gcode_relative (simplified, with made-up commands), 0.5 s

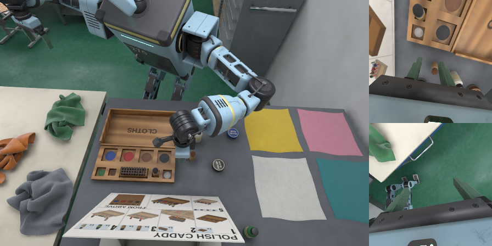R 323 -468 204, 0 0 -100, 0 -100 0, 110. L 488 383 101, 2 0 -100, -89 -45 -2, 42. Base. Camera 752 496 770, -50 -21 -84, -45 89 4

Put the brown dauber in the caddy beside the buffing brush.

T2 G91 G1 X-42.3 Y31.1 Z-21.7 A0.1 B0.2 C0.1 S42.7
